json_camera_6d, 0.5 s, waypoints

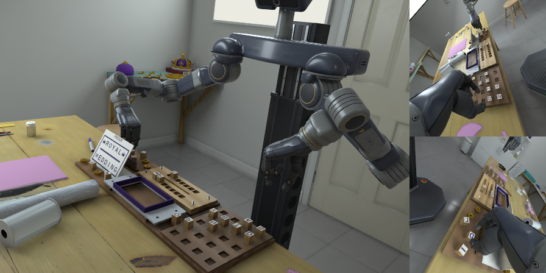R -273 27 1289, -10 94 32, 61 31 -73, 13, tips 15 27 124, 15 67 126, 7 43 74, -10 40 66, -22 39 59. L 171 111 816, -10 94 32, 86 25 -45, 13, tips 15 -27 124, 15 -66 125, 6 -43 74, -10 -40 66, -22 -39 60. Base. Camera 530, 10 -94 -32
{"right": {"position": [-0.273, 0.027, 1.289], "rotation": [0.788, -0.118, 0.605, 0.608, 0.312, -0.730], "gripper": 0.013, "thumb": [0.015, 0.027, 0.124], "index": [0.015, 0.067, 0.126], "middle": [0.007, 0.043, 0.074], "ring": [-0.010, 0.040, 0.066], "little": [-0.022, 0.039, 0.059]}, "left": {"position": [0.171, 0.111, 0.816], "rotation": [0.503, -0.227, 0.834, 0.858, 0.246, -0.451], "gripper": 0.013, "thumb": [0.015, -0.027, 0.124], "index": [0.015, -0.066, 0.125], "middle": [0.006, -0.043, 0.074], "ring": [-0.010, -0.040, 0.066], "little": [-0.022, -0.039, 0.060]}, "base": [0.000, 0.000, 0.000]}

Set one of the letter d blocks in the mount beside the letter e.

{"right": {"position": [-0.275, 0.049, 1.296], "rotation": [0.787, -0.118, 0.605, 0.608, 0.312, -0.730], "gripper": 0.006, "thumb": [0.015, 0.031, 0.124], "index": [0.015, 0.061, 0.126], "middle": [0.006, 0.043, 0.074], "ring": [-0.010, 0.040, 0.065], "little": [-0.021, 0.039, 0.059]}, "left": {"position": [0.171, 0.111, 0.816], "rotation": [0.503, -0.227, 0.834, 0.858, 0.246, -0.450], "gripper": 0.013, "thumb": [0.015, -0.027, 0.124], "index": [0.015, -0.067, 0.125], "middle": [0.006, -0.043, 0.075], "ring": [-0.010, -0.040, 0.067], "little": [-0.021, -0.039, 0.060]}, "base": [0.000, 0.000, 0.000]}
